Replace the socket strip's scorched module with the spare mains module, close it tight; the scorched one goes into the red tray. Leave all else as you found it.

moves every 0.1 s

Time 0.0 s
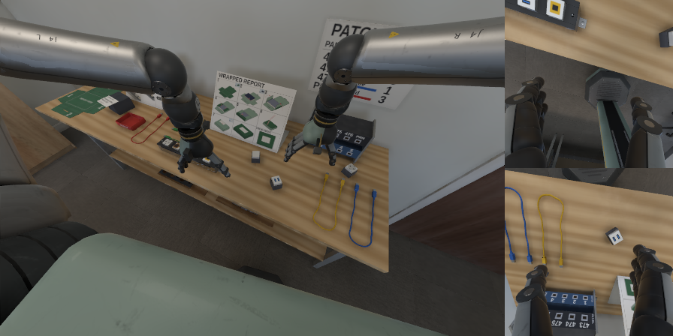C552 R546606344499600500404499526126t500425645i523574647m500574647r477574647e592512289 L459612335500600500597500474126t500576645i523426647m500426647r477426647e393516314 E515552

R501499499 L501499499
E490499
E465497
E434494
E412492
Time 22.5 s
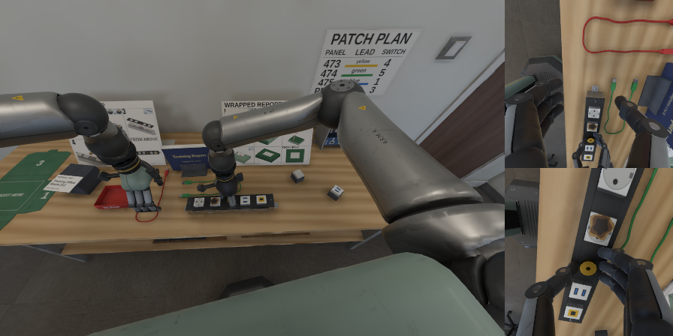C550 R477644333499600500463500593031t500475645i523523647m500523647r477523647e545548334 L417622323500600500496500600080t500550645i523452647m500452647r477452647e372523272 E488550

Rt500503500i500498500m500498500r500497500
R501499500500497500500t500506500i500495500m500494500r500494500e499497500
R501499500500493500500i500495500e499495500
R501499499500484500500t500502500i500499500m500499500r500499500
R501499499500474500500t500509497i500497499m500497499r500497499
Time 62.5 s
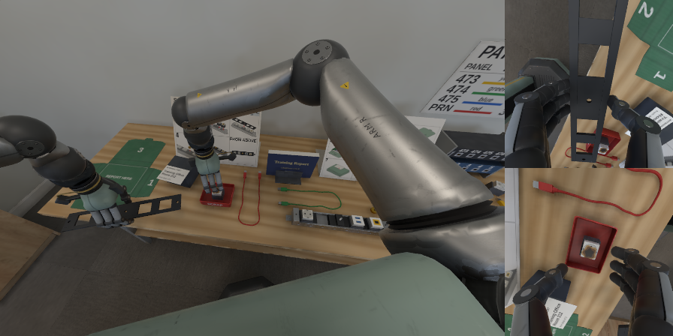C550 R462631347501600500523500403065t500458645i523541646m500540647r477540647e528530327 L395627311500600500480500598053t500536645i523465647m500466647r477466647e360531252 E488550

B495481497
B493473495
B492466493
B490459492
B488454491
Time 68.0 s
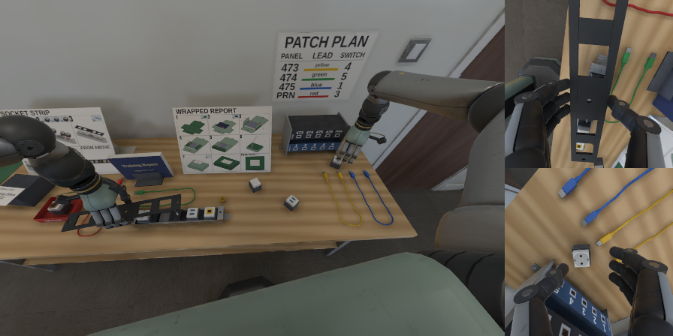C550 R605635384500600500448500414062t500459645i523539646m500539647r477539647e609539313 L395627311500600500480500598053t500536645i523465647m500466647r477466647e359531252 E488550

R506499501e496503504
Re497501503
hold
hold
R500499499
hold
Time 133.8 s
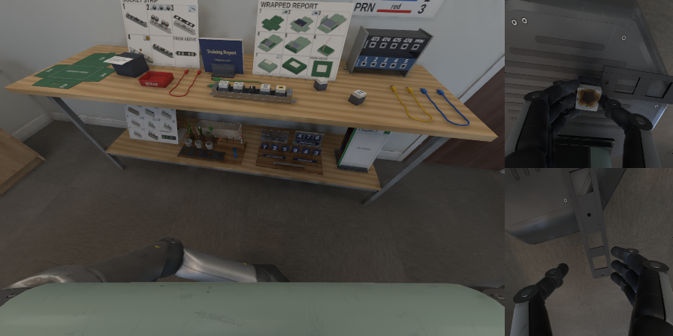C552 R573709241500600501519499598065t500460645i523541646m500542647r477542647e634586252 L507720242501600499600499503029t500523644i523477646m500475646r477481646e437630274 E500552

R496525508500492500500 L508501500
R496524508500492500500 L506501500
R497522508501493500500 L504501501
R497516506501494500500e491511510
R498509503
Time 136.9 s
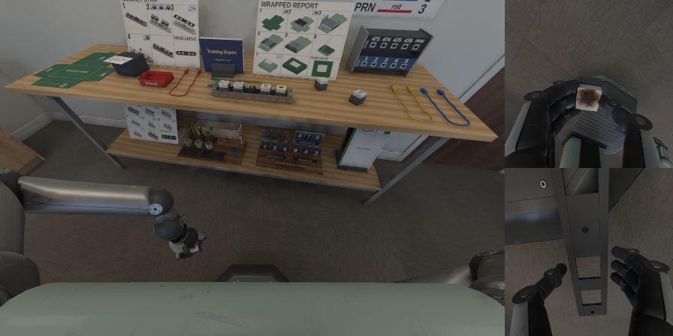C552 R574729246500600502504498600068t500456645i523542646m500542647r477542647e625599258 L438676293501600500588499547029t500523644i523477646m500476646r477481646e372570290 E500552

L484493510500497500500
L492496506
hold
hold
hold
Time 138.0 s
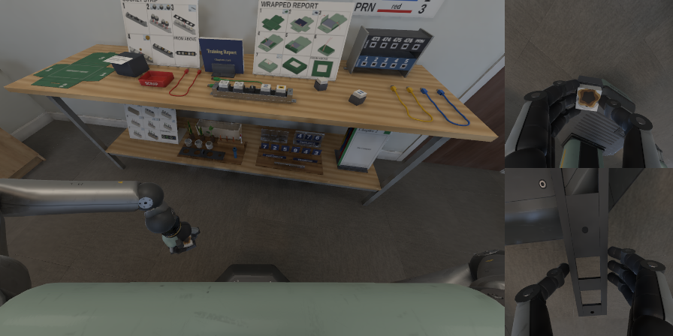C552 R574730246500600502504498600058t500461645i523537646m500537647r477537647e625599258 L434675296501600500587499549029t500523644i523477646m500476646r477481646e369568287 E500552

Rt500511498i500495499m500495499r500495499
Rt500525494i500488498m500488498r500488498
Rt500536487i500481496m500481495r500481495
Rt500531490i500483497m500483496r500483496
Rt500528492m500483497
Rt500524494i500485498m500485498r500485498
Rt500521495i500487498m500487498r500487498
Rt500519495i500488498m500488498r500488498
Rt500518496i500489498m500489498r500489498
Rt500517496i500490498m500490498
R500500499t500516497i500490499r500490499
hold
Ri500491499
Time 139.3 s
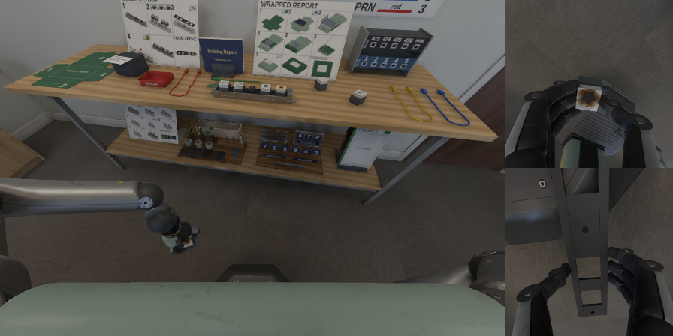C552 R574730246500600502504498600053t500464645i523535647m500534647r477534647e625600258 L434675296501600500587499549029t500523644i523477646m500476646r477481646e369568287 E500552

R500499500m500491499
R500498500
R500496500
R500494500
R499494500
R499494500
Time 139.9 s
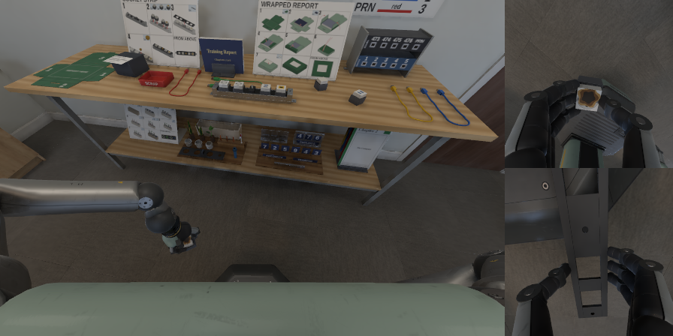C552 R573728246500600502504498600053t500464645i523535647m500535647r477534647e626598258 L434675296501600500587499549029t500523644i523477646m500476646r477481646e368568287 E500552

R500494500t500515497r500491498
R500495500
R500496499
hold
hold
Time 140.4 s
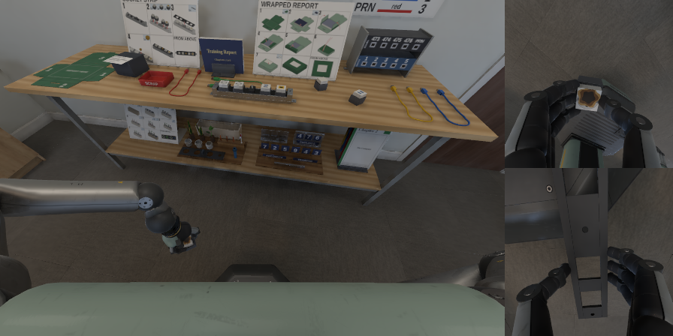C552 R573726246500600502504498600053t500464645i523535647m500534647r477534646e627597257 L434675296501600500587499549029t500523644i523477646m500476646r477481646e368568287 E500552

hold
R500499500
hold
R500498500
R500497500
R500497500
R500497500
R500497499
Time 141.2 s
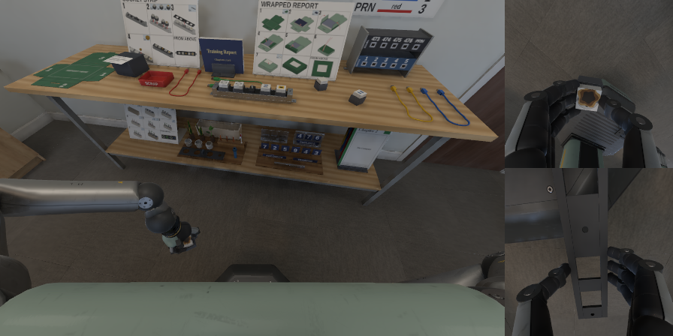C552 R574725246500600502504498600053t500464645i523535647m500534647r477534646e628596257 L434675296501600500587499549029t500523644i523477646m500476646r477481646e368568287 E500552

R500497499
R500497499
R500497500
R500497500
hold
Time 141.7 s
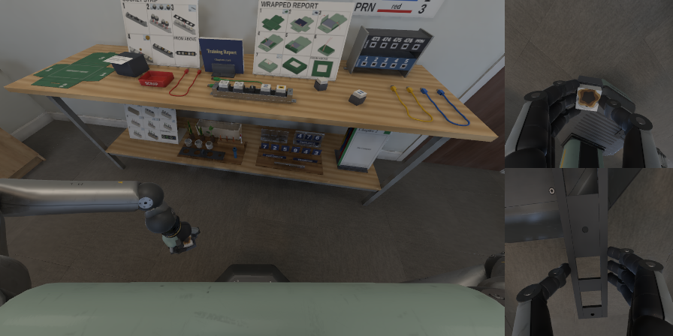C552 R573723246500600502504498600053t500464645i523535647m500534647r477534646e628595257 L434675296501600500587499549029t500523644i523477646m500476646r477481646e368568287 E500552

hold
hold
R500494500 L497496502500498500500
R500489500500500501500 L493491506500495500500
R500482502500500502500e508486500 L488484511500491500500
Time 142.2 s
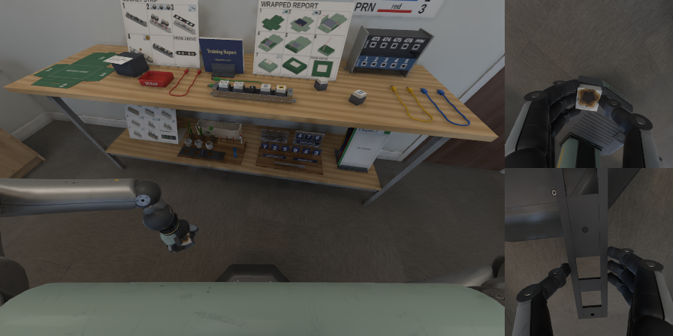C552 R573721246500600502504498600053t500464645i523535647m500534647r477534646e630594256 L432673297501600500585499552029t500523644i523477646m500476646r477481646e367566286 E500552

R499477505500499503500 L484479515500488500500
R499475514499497502500 L481476519500486500500
R498477523499495501500 L480475520500485500500
R497480531500493501500 L480474520500485500500
R497483534500492501500 L481475519500485500500
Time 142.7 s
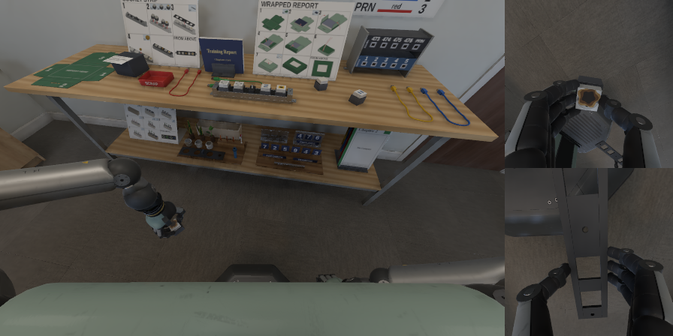C552 R572708257496600501495499600053t500464645i523535647m500534647r477534646e634584257 L421659308501600501567499574029t500523644i523477646m500476646r477481646e362559279 E500552

R497484537500492500500 L481474520500485500500
R497485537500492500500 L481475520499486500500
R496484537500492500500e496493520 L482475521499487500500e498487496
R496484537500492500500 L483474521500487500500
R497484537500492500500 L483474522500487500500
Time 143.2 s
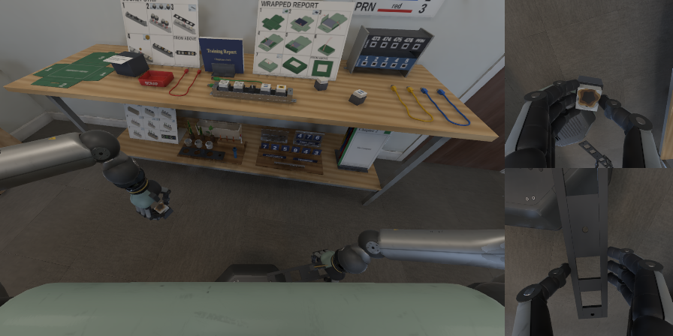C552 R571700277496600501481499598053t500464645i523535647m500534647r477534646e633580265 L412646320501600500546500589029t500523644i523477646m500476646r477481646e359552274 E500552

R497484537500492500500e498497509 L484474522500488500500e501484502
R496484537500492500500e492495521 L484474523500488500500e502479506
R496484537500491499500 L484473524500488501500e504479507
R495483537500488499500 L485475522500489501500e505480507
R493481534500486500500 L486476521500490500500e506478507
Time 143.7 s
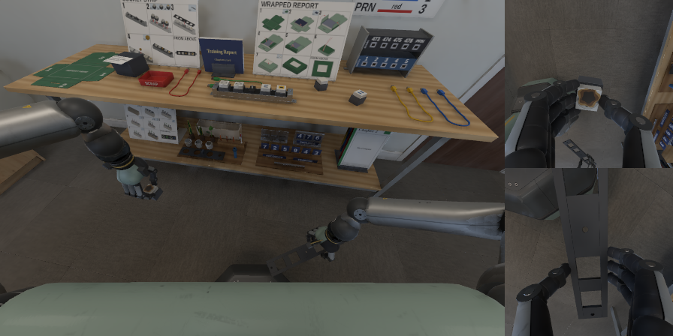C552 R569691297496600500462499593053t500464645i523535647m500534647r477534646e630576276 L403633332501600500525500597029t500523644i523477646m500476646r477481646e361543276 E500552

R492480533500483500500 L488480518500491500500e505484506
R490478531500479500500 L490483514500493501500e504489505
R489477528500476500500 L494489509500495501500e503493504
R489477527501475499500 L497492506e503494504
R488478523501475499500 L498496502500499500500e502497503
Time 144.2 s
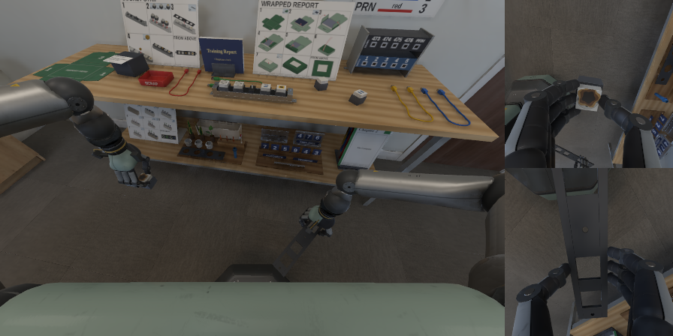C552 R563679313497600499428499569053t500464645i523535647m500534647r477534646e624571287 L399626338500600500515500599029t500523644i523477646m500476646r477481646e363537278 E500552

R488479521500475500500 Le501500502
R488479520499475500500
R488479521500474500500
R489479521500475500500
R489478521500475500500
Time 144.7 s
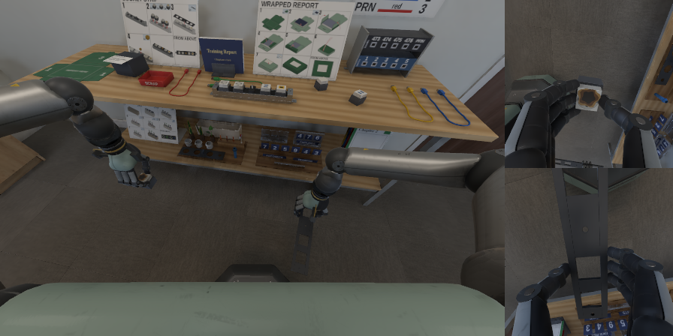C552 R557668325498600497404499528053t500464645i523535647m500534647r477534646e618566296 L399626338500600500515500599029t500523644i523477646m500476646r477481646e363537278 E500552

R488478520500475499500
R487479519499475499500
R487478519499474500500e483482517
R486478517500474500500e482474517
R485477514500475500500e481475516 Le501498501
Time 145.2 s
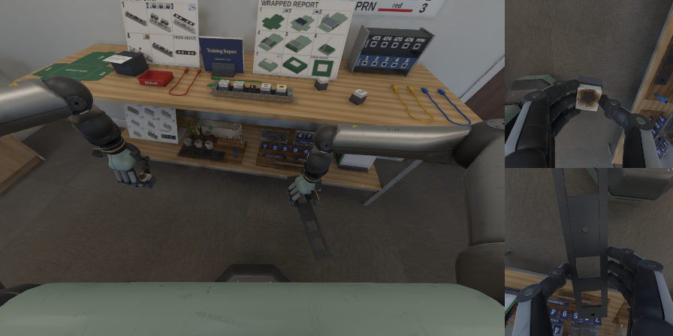C552 R549655335500600497402500480053t500464645i523535647m500534647r477534646e609555305 L399625338500600500515500599029t500523644i523477646m500476646r477481646e363536278 E500552

R483477511499475500500e479476515
R481476508499475500500e479474514
R480476506500475500500e479475512
R478476504500475500500e480476510
R477476501500475500500e477472509
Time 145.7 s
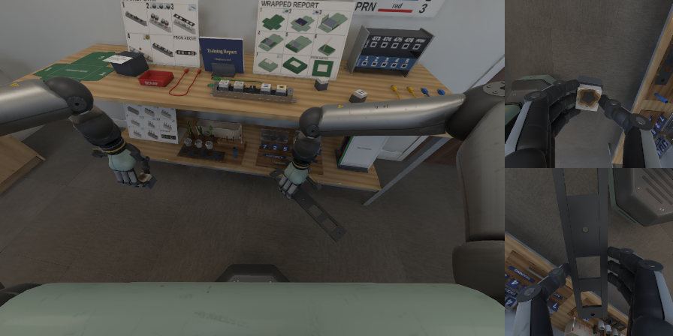C552 R538643339502600497422499437053t500464645i523535647m500534647r477534646e598542312 L399626338500600500515500599029t500523644i523477646m500476646r477481646e363536278 E500552

R477475500500474500500e475473508
R476473500500474500500
R476475499499475500500
R476475500499475500500
R477476500500475500500
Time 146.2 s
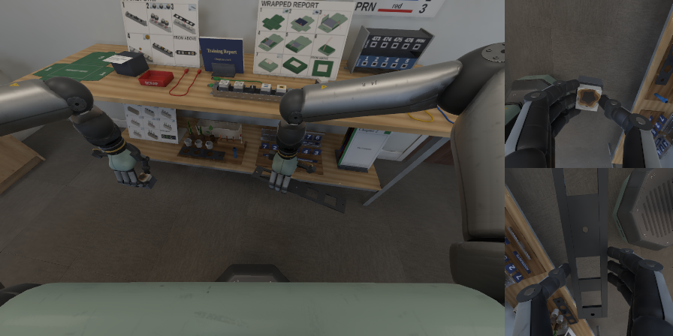C552 R526631339503600497456499410053t500464645i523535647m500534647r477534646e586531315 L399626338500600500515500599029t500523644i523477646m500476646r477481646e363536278 E500552

R479478499500477500500e477478501
R485483499500484500500e479477499
R490488499500490500500e484484499
R496494499500495500500e492493500
Re496498500
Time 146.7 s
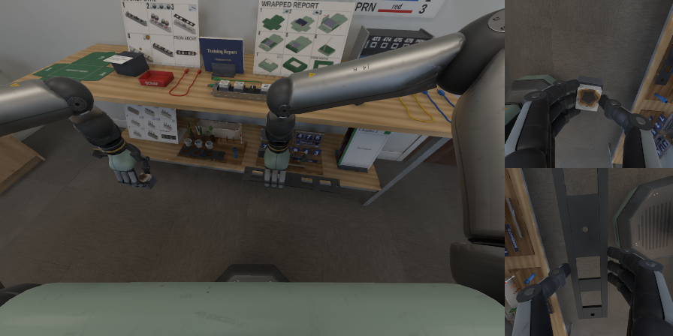C552 R519624339504600498482499402053t500464645i523535647m500534647r477534646e578522315 L399626338501600500515500599029t500523644i523477646m500476646r477481646e363536278 E500552

hold
hold
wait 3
L502498499
hold
R501499499
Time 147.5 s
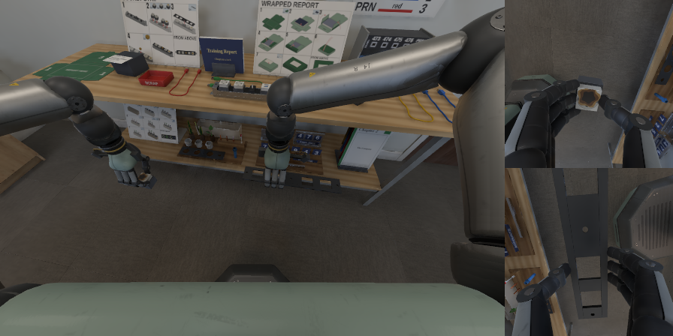C552 R519624339504600498482499402053t500464645i523535647m500534647r477534646e578521315 L400626338501600500515500599029t500523644i523477646m500476646r477481646e363536278 E500552

hold
Rt500516497i500490498r500492500
R501498499 L500498499
R501495499e499496501 L500494499e500496501
R501490499e499491501 L501489499e500491501
R501485499e498486501 L501485499e501485501
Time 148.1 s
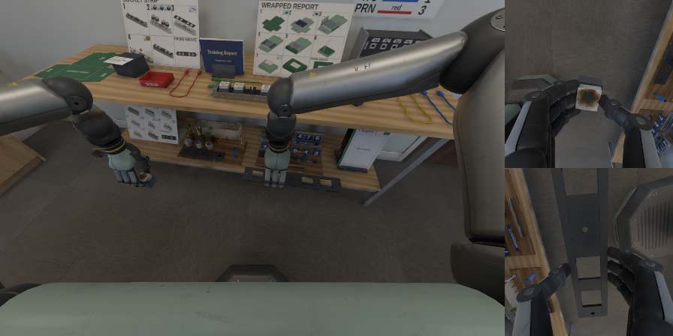C552 R519624339504600498482499402053t500464645i523534647m500534647r477535647e578521315 L400626338501600500515500599029t500523644i523477646m500476646r477481646e363536277 E500552

R501481499e498483501 L501482498e501482501
R500476500t500514497i500491498m500492499e499479500 L501476499e501478501
R501473499e499478499 L501472499e501478501
R501477499e499481500 L501476499e501481501
R501479499e498482501 L501479499e501481501
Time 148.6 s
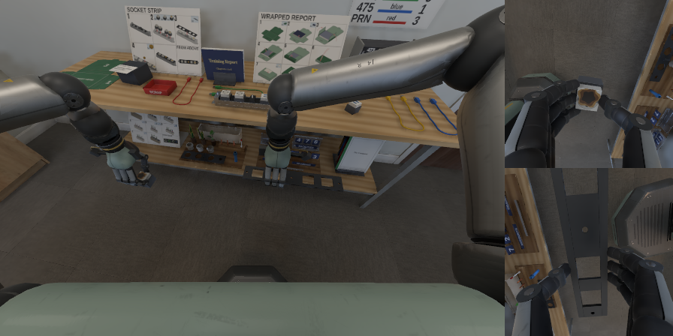C552 R519622339504600498482499402053t500464645i523534646m500534647r477534647e579520314 L400624338501600500515500599029t500523644i523477646m500476646r477481646e363535277 E500552

R501480499e498482501 L500481499e501481502
R501481499e498481501 L500480500e501481502
R501480499e498481501 L501479499e501480502
R501480499e498481501 L501479499e501480501
R501480499e498482501 L501480499e501481501
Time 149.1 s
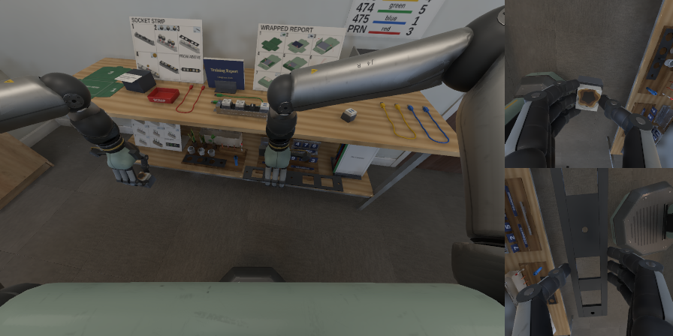C552 R519622339504600498482499402053t500464645i523534646m500534647r477534647e579520314 L399624338501600500515500599029t500523644i523477646m500476646r477481646e363535277 E500552

R501481499e498482501 L501481499e501481501
R501481499e498482501 L501480499e501481502
R501479499e498481501 L501478499e501480501
R501478499e498481501 L501478499e501480501
R501480499e498482501 L501480499e501480502
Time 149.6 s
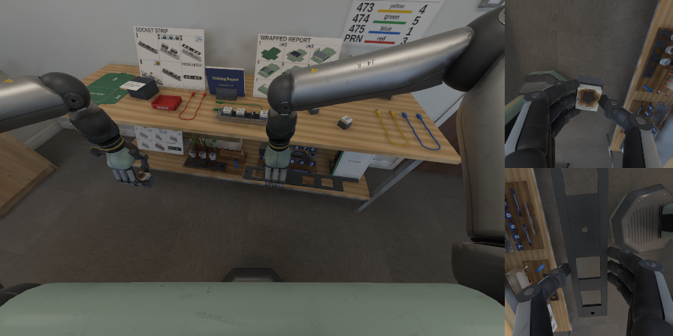C552 R519622339504600498482499402053t500464645i523534646m500534647r477534647e579520314 L400624338501600500515500599029t500523644i523477646m500476646r477481646e363535277 E500552

R501481499e498482501 L501481499e501481502
R501480499e498482501 L501480499e501481501
R501480499e498482501 L500480499e501481501
R501480499e498482501 L500480499e501481502
R501480499e498481501 L501480499e501480502
